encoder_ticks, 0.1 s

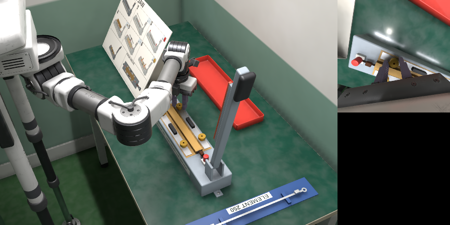R joints 61 94 -92 122 -87 86 -166, 651 0 85, 0 0 -100, 73 -68 0, 29. Torso joints 576. Base. Camera 359 -1028 1055, 17 71 -69, 96 -27 -3
2744,3122,1001,3437,1054,3023,154,29,576,0,0,2048

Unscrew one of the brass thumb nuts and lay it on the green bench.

2744,3130,997,3434,1062,3015,473,29,576,0,0,2048
